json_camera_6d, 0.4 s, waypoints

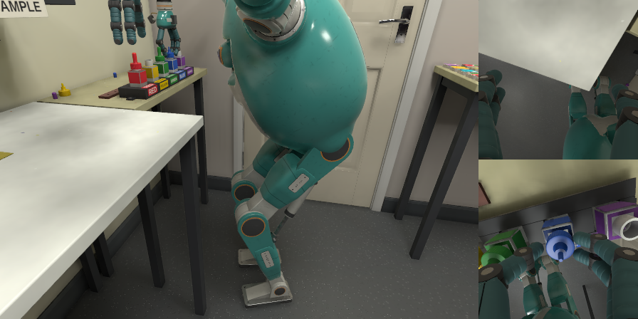R -278 -426 1136, -1 88 47, 41 -43 81, 35, tips 0 -26 145, 12 26 146, -12 26 146. L -210 -252 569, -1 89 46, -10 -46 88, 126, tips 0 75 145, 12 -74 147, -12 -74 147. Base. Camera 1056, 1 -89 -46
{"right": {"position": [-0.278, -0.426, 1.136], "rotation": [-0.912, -0.198, 0.360, 0.411, -0.427, 0.806], "gripper": 0.035, "thumb": [0.000, -0.026, 0.145], "index": [0.012, 0.026, 0.146], "middle": [-0.012, 0.026, 0.146]}, "left": {"position": [-0.210, -0.252, 0.569], "rotation": [-0.995, 0.039, -0.092, -0.099, -0.461, 0.882], "gripper": 0.126, "thumb": [0.000, 0.075, 0.145], "index": [0.012, -0.074, 0.147], "middle": [-0.012, -0.074, 0.147]}, "base": [0.000, 0.000, 0.000]}

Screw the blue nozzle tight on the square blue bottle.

{"right": {"position": [-0.279, -0.427, 1.137], "rotation": [-0.907, -0.203, 0.370, 0.422, -0.423, 0.802], "gripper": 0.024, "thumb": [0.000, -0.023, 0.145], "index": [0.012, 0.019, 0.146], "middle": [-0.012, 0.020, 0.146]}, "left": {"position": [-0.210, -0.252, 0.569], "rotation": [-0.995, 0.040, -0.091, -0.099, -0.460, 0.882], "gripper": 0.126, "thumb": [0.000, 0.075, 0.145], "index": [0.012, -0.074, 0.147], "middle": [-0.012, -0.074, 0.147]}, "base": [0.000, 0.000, 0.001]}
